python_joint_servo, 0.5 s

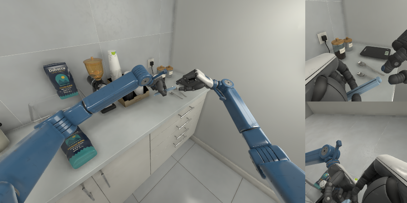R joints 49 27 -22 67 133 -74 -75, 840 -141 203, 9 89 -44, 4 44 90, 11, tips 22 43 177, 22 87 178, 9 64 91, -14 59 82, -31 59 73. L joints 65 26 -59 97 43 -66 72, 852 -53 139, 9 -51 -86, -100 -2 -9, 0, tips 24 -53 153, 27 -83 155, 9 -63 89, -14 -60 80, -31 -59 72. Torso joints 370. Camera 147 4 588, 80 4 -60, 5 -100 0
right.servo_j([0.847, 0.472, -0.391, 1.172, 2.316, -1.288, -1.306])
right.gripper.move(0.011)
right.move_thumb(0.022, 0.043, 0.177)
right.move_index(0.022, 0.087, 0.178)
right.move_middle(0.009, 0.064, 0.091)
right.move_ring(-0.014, 0.059, 0.082)
right.move_little(-0.031, 0.059, 0.073)
left.servo_j([1.138, 0.448, -1.030, 1.689, 0.751, -1.153, 1.262])
left.gripper.move(0.000)
left.move_thumb(0.024, -0.053, 0.153)
left.move_index(0.027, -0.083, 0.155)
left.move_middle(0.009, -0.063, 0.089)
left.move_ring(-0.014, -0.060, 0.080)
left.move_little(-0.031, -0.059, 0.072)
torso.move(0.370)

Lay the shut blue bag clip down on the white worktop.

right.servo_j([0.853, 0.519, -0.330, 1.065, 2.400, -1.423, -1.340])
right.gripper.move(0.023)
right.move_thumb(0.021, 0.035, 0.177)
right.move_index(0.021, 0.097, 0.178)
right.move_middle(0.009, 0.060, 0.103)
right.move_ring(-0.014, 0.058, 0.090)
right.move_little(-0.030, 0.056, 0.084)
left.servo_j([1.216, 0.352, -1.129, 1.554, 0.647, -1.419, 1.353])
left.move_thumb(0.026, -0.067, 0.147)
left.move_index(0.028, -0.069, 0.149)
left.move_middle(0.009, -0.063, 0.090)
left.move_ring(-0.015, -0.060, 0.080)
left.move_little(-0.030, -0.059, 0.072)
